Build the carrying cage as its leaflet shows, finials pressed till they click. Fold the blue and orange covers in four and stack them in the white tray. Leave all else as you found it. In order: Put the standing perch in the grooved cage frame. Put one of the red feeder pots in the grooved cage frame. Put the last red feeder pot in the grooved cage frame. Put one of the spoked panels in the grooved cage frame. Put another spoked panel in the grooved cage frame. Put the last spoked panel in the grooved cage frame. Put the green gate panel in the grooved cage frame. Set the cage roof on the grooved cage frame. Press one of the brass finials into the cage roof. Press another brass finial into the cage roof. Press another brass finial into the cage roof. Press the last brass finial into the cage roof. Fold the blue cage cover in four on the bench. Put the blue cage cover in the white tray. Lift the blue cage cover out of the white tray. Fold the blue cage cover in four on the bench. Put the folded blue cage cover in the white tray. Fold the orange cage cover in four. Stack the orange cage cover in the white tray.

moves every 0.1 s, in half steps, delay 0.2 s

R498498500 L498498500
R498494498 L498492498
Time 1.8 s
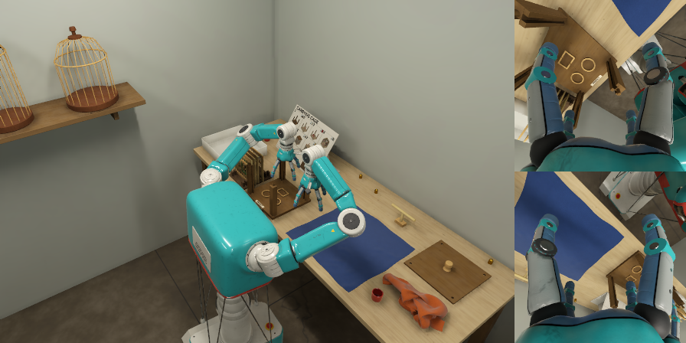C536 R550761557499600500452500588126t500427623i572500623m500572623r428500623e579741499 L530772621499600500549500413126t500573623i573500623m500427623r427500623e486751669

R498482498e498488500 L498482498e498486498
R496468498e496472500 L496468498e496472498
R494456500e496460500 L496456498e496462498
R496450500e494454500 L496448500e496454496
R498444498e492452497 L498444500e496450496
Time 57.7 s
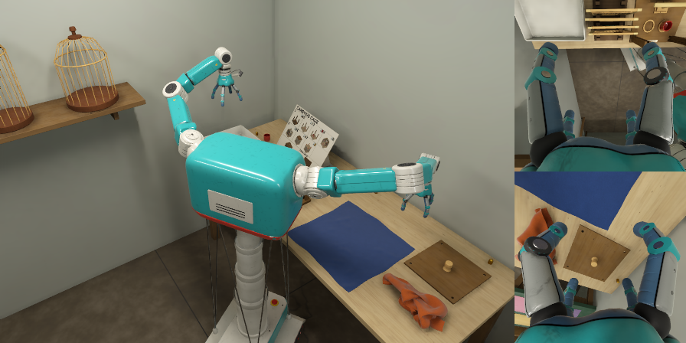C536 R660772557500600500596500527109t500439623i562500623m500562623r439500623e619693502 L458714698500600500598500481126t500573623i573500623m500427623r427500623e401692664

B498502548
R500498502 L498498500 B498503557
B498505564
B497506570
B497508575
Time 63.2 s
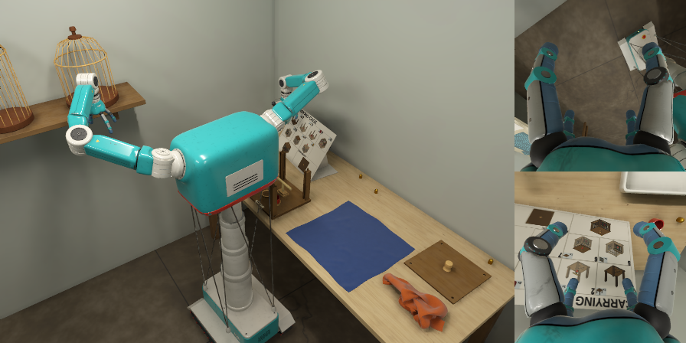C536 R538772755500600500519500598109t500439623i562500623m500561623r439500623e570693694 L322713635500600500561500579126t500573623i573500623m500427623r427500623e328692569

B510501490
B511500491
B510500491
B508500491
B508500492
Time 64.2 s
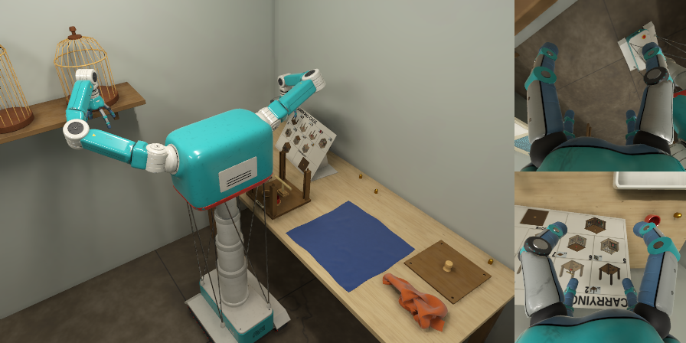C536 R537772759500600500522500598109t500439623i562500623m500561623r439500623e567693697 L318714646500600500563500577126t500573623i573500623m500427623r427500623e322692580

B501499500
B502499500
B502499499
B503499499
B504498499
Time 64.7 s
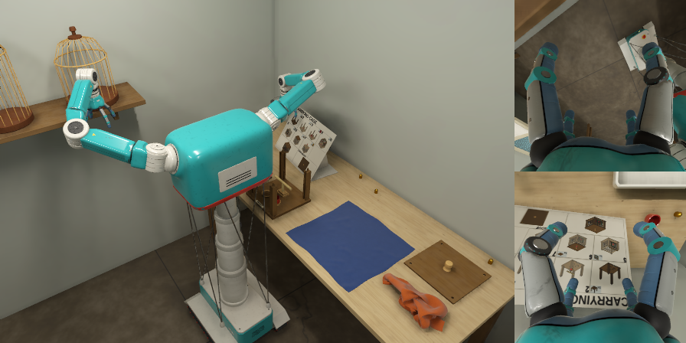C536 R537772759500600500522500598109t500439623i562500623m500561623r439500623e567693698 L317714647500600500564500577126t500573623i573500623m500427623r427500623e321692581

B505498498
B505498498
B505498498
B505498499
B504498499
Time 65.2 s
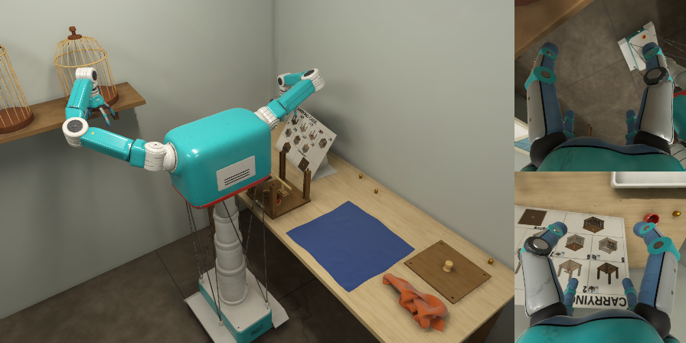C536 R537772761500600500523500597109t500439623i562500623m500561623r439500623e566693699 L316714651500600500564500577126t500573623i573500623m500427623r427500623e320692584

B504498499
B503498499
B502498499
hold
Li502500499
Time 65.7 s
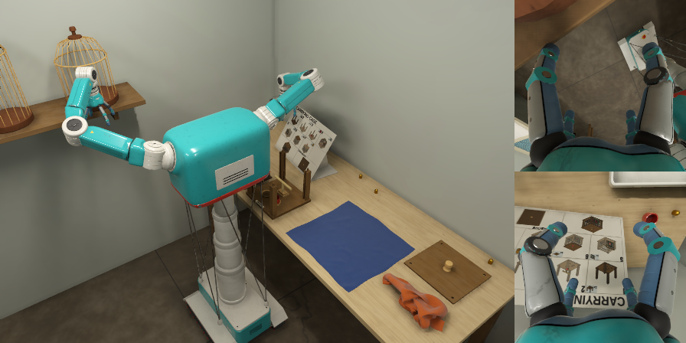C536 R536772762500600500523500597109t500439623i562500623m500561623r439500623e566693700 L315713652500600500564500576126t500573623i571500624m500427623r427500623e319692586

hold
Li502500499
Li503500499
hold
hold
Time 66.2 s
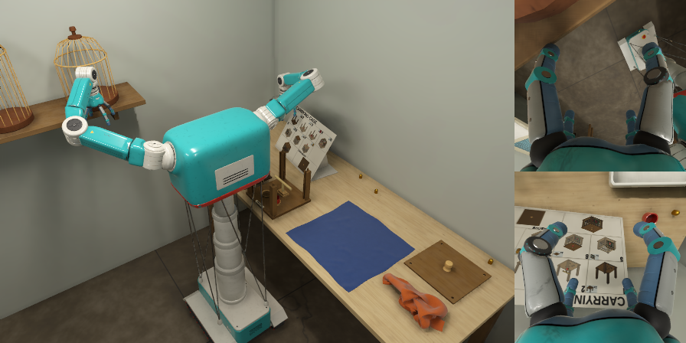C536 R536772762500600500523500597109t500439623i562500623m500561623r439500623e566693700 L315713652500600500564500576126t500573623i571500624m500427623r427500623e318692586

Li503500499 B500500500
Li504500499
Li504500498
hold
hold
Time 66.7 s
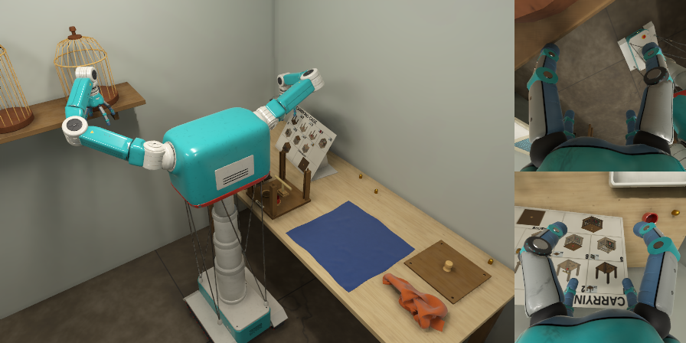C536 R536772762500600500523500597109t500439623i562500623m500561623r439500623e566693700 L315713652500600500564500576126t500573623i572500624m500427623r427500623e318692587

hold
Li505500498
hold
hold
Li505500498
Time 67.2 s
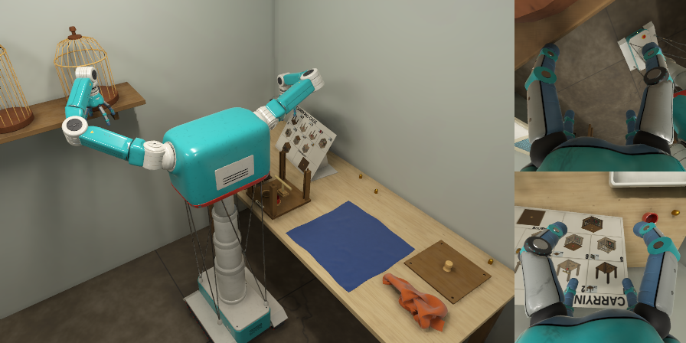C536 R536772762500600500523500597109t500439623i562500623m500561623r439500623e566693700 L315713652500600500564500576126t500573623i572500623m500427623r427500623e318692587

hold
hold
Li506500498
Li506500497
hold
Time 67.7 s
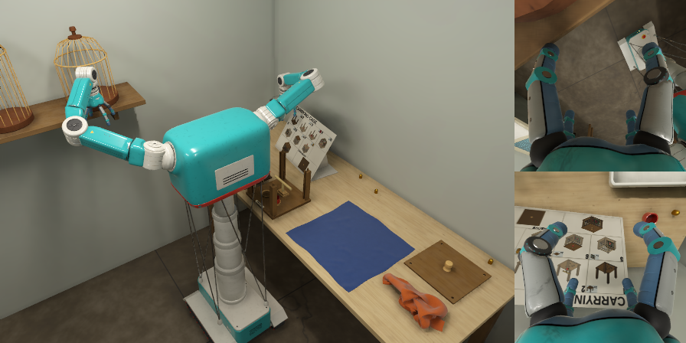C536 R536772762500600500523500597109t500439623i562500623m500561623r439500623e566693700 L315713652500600500564500576126t500573623i572500624m500427623r427500623e319692587

L504498492t500492500i495500499m500508500r508500500
L515498479t500488500i489500500m500512500r512500500e500490474
L526498462t500489500i487500501m500511500r511500500e501478454
L539496446t500491500i488500500m500511500r511500500e504472436
L546500437t500494500i489500500m500511500r511500500e509472428
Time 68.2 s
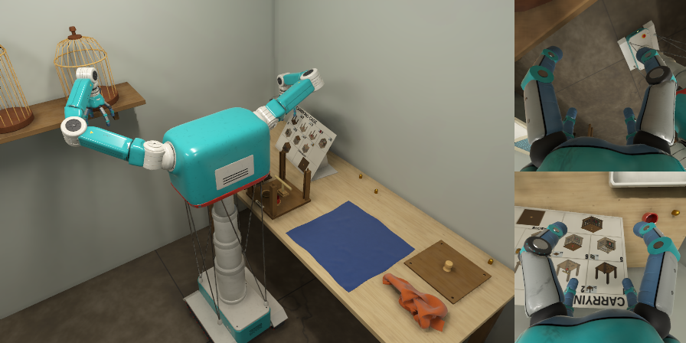C536 R536772762500600500523500597109t500439623i562500623m500561623r439500623e566693700 L318714648500600500564500576110t500562623i563500624m500438624r438500624e319690581

L548504435t500495500i489500500m500511500r511500500e509482428
L546514439t500495500i489500500m500511500r511500500
L541528447t500494500i489500500m500511500r511500500
L537544452t500493500i489500500m500511500r511500500
L534554462500500500500t500492500i490500500m500510500r510500500
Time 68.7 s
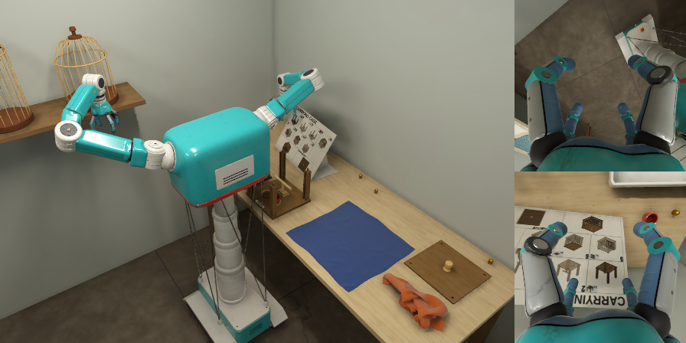C536 R536772762500600500523500597109t500439623i562500623m500561623r439500623e566693700 L330717632500600500564500576086t500553624i547500623m500454624r454500624e320686563

L530562468t500491500i495500500m500505500r505500500
L528564472t500492500i496500500m500504500r504500500
L526566474t500497499
L526566474t500494498i487500497m500512497r512500497
L528566474t500497500i499500500m500501500r501500500
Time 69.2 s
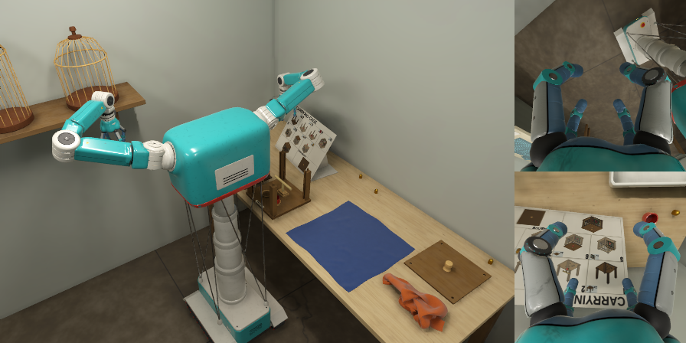C536 R536772762500600500523500597109t500439623i562500623m500561623r439500623e566693700 L338734624500600500564500576065t500541623i538500624m500463624r463500624e321690553

L528566474t500494499i492500498m500507498r507500498
L526562474t500498501i505500501m500495501r495500501
L521552477
L517542481
L513532487
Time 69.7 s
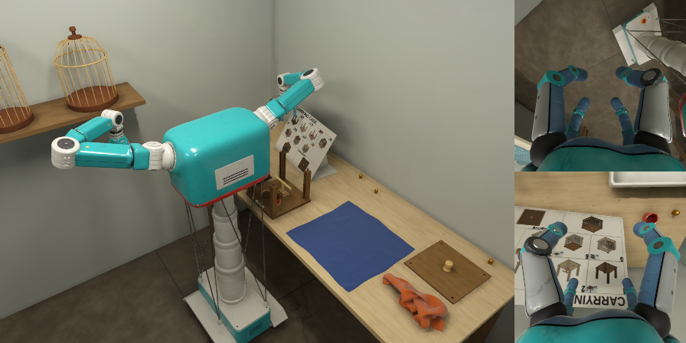C536 R536772762500600500523500597109t500439623i562500623m500561623r439500623e566693700 L345751617500600500564500576057t500536623i534500623m500466623r466500623e322693548

L509520491
hold
L502500498
hold
hold
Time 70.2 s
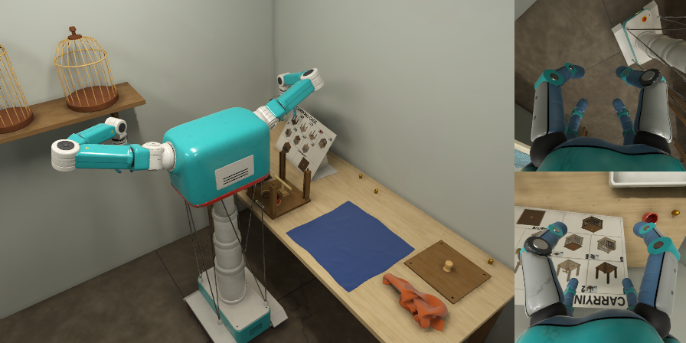C536 R536772762500600500523500597109t500439623i562500623m500561623r439500623e566693700 L347756615500600500564500577059t500536623i536500623m500464623r464500623e322694547

hold
hold
L500498500
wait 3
B508500497
B523500491
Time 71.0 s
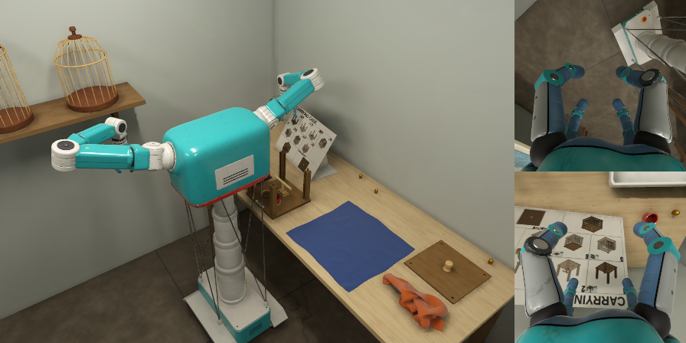C536 R536772762500600500523500597109t500439623i562500623m500561623r439500623e566693700 L347757615500600500564500576059t500536623i536500623m500464623r464500623e322694547

B537500484
B546500481
B546500480
B538500482
B525500492
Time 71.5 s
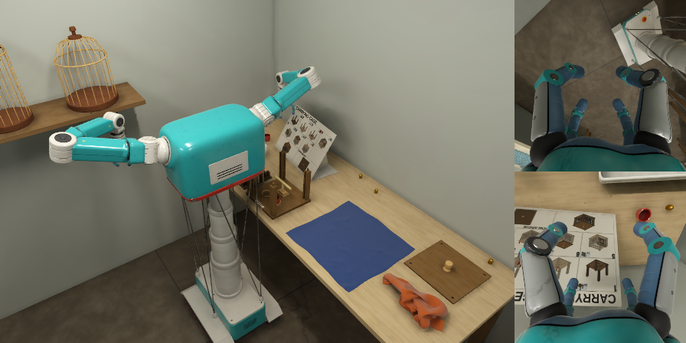C536 R534772772500600500528500596109t500439623i562500623m500561623r439500623e560693709 L337757635500600500568500573059t500536623i536500623m500464623r464500623e309694570

hold
hold
hold
hold
hold
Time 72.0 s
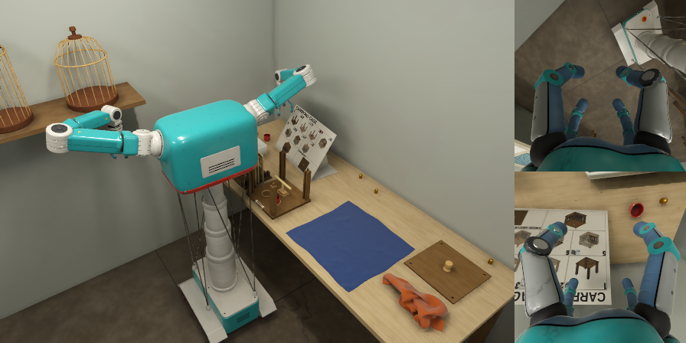C536 R534772776500600500530500595109t500439623i562500623m500561623r439500623e558693712 L334756644500600500570500572059t500536623i537500623m500464623r464500623e304694578

hold
hold
hold
hold
hold
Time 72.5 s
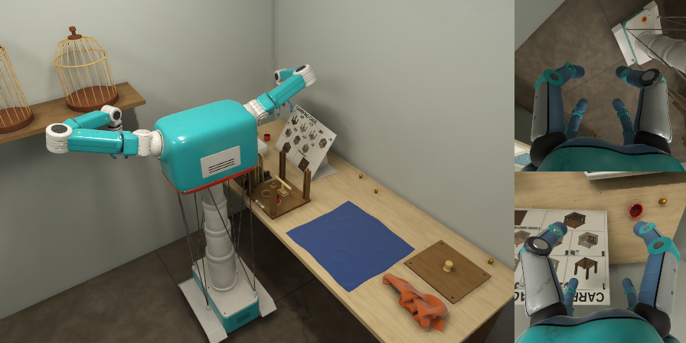C536 R533772776500600500530500595109t500439623i562500623m500561623r439500623e558693713 L333757644500600500570500572059t500536623i537500623m500464623r464500623e304694577

R487510511500496500500t500507500i492500500m500492500r507500500
R474522524500490500500t500512500i488500500m500488500r512500500
R459536540500484500500i488500500m500488500r512500500
R451544549500480500500t500507500i488500500m500488500r512500500
R449550553500478500500t500504500i490500500m500494500r510500500
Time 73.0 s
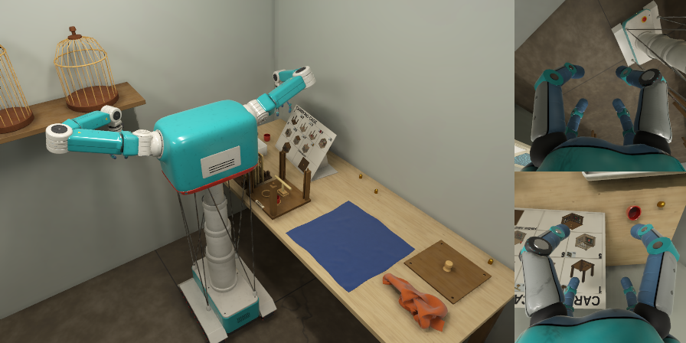C536 R529775780500600500526500597093t500447623i553500623m500553623r446500623e556700718 L334757644500600500570500572059t500536623i537500623m500464623r464500623e304694577

R451552551500478500500t500504500i495500500m500495500r505500500
R457560543500480500500t500506500i496500500m500496500r504500500
R464568538502482500500t500497500i497500500r503500500
R476578531502486500500t500503500i489500499m500489499r511500499
R487582521500490498500t500501500i499500500m500499500r501500500
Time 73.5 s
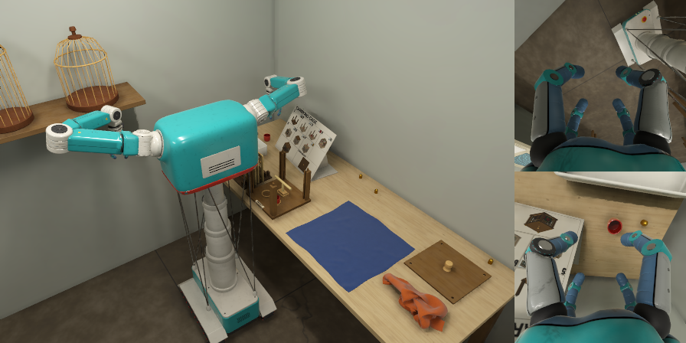C536 R517791793500600499506501600075t500455623i543500623m500544623r457500623e547719731 L333757644500600500570500572059t500536623i537500623m500464623r464500623e304694577

R493574514500492498500t500508499i494500499m500494499r506500499
R493562512502492500500t500503500i504500500m500503500r496500500
R496548508t500502500
R498532506
R500514502500498500500
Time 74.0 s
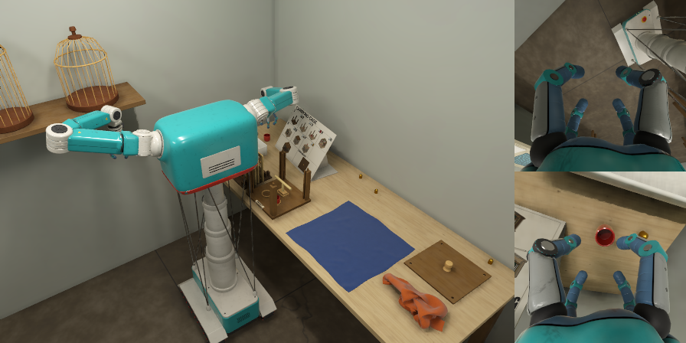C536 R513811798500600500497500600067t500459623i538500623m500539623r462500623e539732736 L333757644500600500570500572059t500536623i537500623m500464623r464500623e304694577

R500502500
hold
hold
R500518502t500504500i496500500m500496500r504500500
R498538504502500500500t500503500
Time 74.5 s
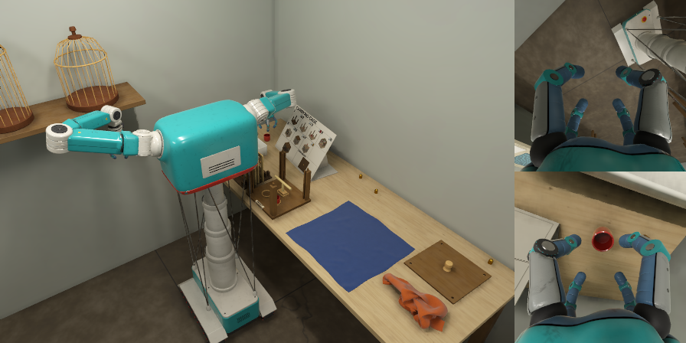C536 R513814798500600500496500600069t500458623i541500623m500541623r459500623e538734736 L333757644500600500570500572059t500536623i537500623m500464623r464500623e304694577

R496546502t500507499i490500499m500490499r510500499e479524509
R498544502t500501500i498500500m500498500r502500500
R500544502t500506499i492500499m500492499r508500499
R500546500t500500501i502500501m500502501r498500501
R500538500
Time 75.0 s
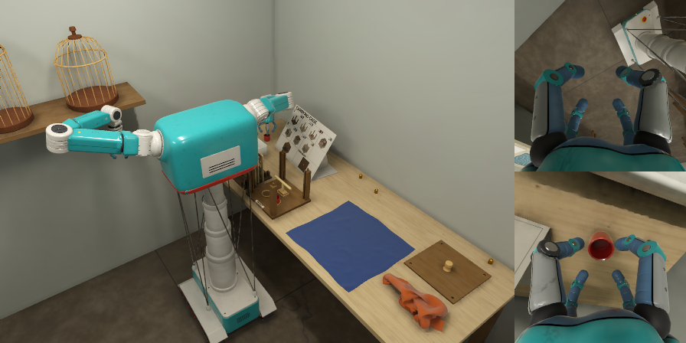C536 R512825799500600500496500600058t500463623i535500622m500535622r465500623e533740737 L333757644500600500570500572059t500536623i537500623m500464623r464500623e304694577

R500528498
R502514498t500499500r498500500
hold
hold
R500496500
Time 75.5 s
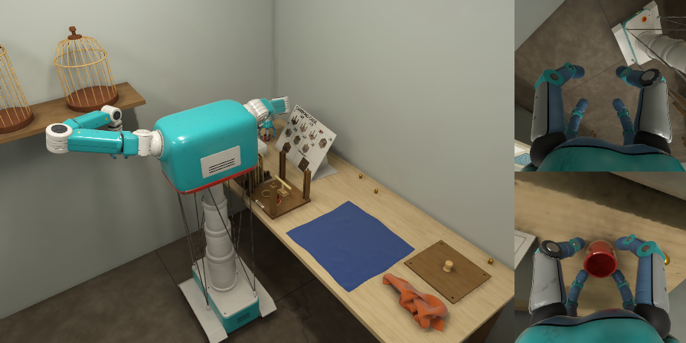C536 R512833799500600500496500600059t500464623i536500623m500536623r464500623e530745737 L333757644500600500570500572059t500536623i537500623m500464623r464500623e304694577

Rt500505500i495500500m500495500r504500500
Rr505500500
Rt500505500i495500500m500495500r505500500
Rt500506500i495500500m500495500r505500500
Rt500506500i495500500m500495500r505500500
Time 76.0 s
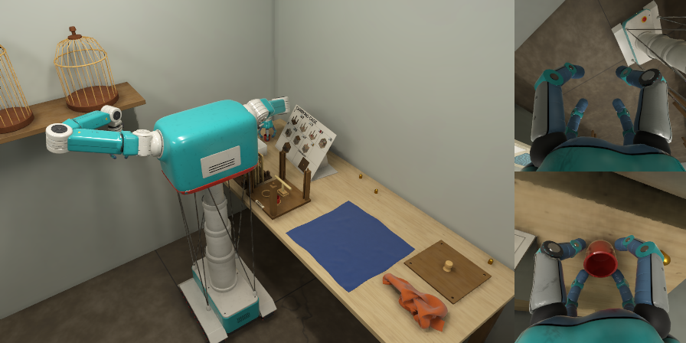C536 R512833799500600500496500600050t500468623i532500623m500532623r467500623e530745737 L333757644500600500570500572059t500536623i537500623m500464623r464500623e304694577

Rt500506500i495500500m500495500r505500500
Rt500506500i495500500m500495500r505500500
Rt500501500i494500500m500499500r505500500
Ri499500500r505500500
Rt500505498i495500498m500494498r504500499
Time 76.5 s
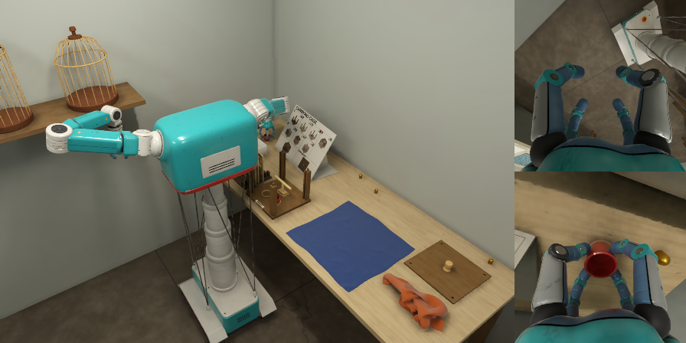C536 R512832799500600500496500600040t500474624i527500624m500528624r473500623e530745737 L333757644500600500570500572059t500536623i537500623m500464623r464500623e304694577

Rt500510496i489500495m500487495r510500496
Rt500513495i483500493m500483494r514500494
Rt500510496i487500495m500486495r512500495
hold
hold
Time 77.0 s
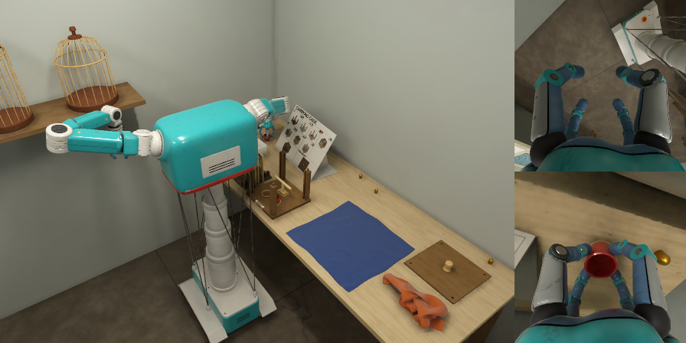C536 R512833799500600500496500600038t500475623i526500623m500527623r475500623e530745737 L333757644500600500570500572059t500536623i537500623m500464623r464500623e304694577

R500474496
R498446494
R499418492
R497402488
R493394486500498500500
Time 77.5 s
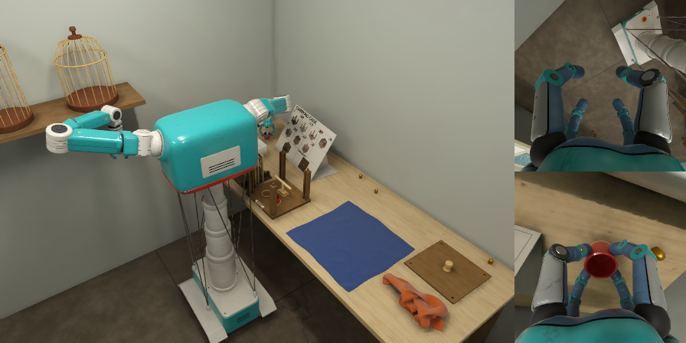C536 R512825799500600500496500600038t500475623i526500623m500527623r475500623e535738737 L333757644500600500570500572059t500536623i537500623m500464623r464500623e304694577

R485396483500496500500t500511496i486500495m500485495r513500495
R469402478500492500500e520442495
R454412473498486500500t500512496i484500494m500483494r515500494
R436426468498480500500
R422440465500476500500t500512495
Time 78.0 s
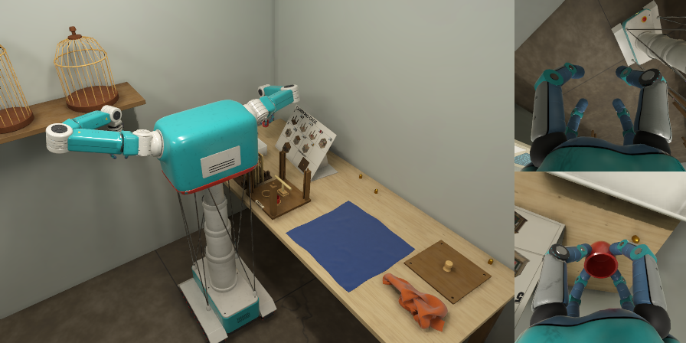C536 R507799794501600501492499600038t500475623i526500623m500527623r475500623e543723735 L334757644500600500570500572059t500536623i537500623m500464623r464500623e304694577

R416450463500474500500
R414452463498474500500
R414454463498474500500
R414454463500472500500
R414454461500472502500
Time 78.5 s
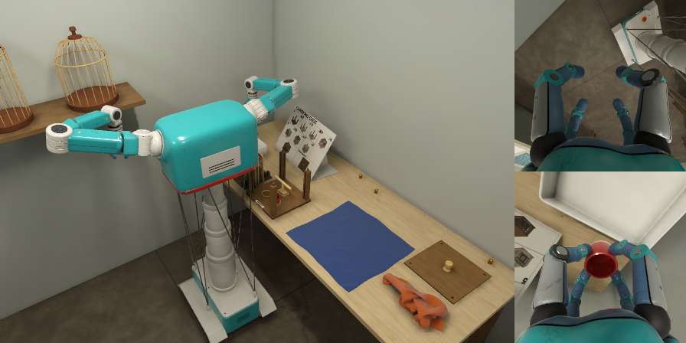C536 R485784785501600500469500595038t500476623i526500623m500527623r475500623e538720738 L333757644500600500570500572059t500536623i537500623m500464623r464500623e304694577

R414454461500472500500e454494527
R414456459500474500500
R413460454500474500500
R415468449498474500500
R417476443498474500500
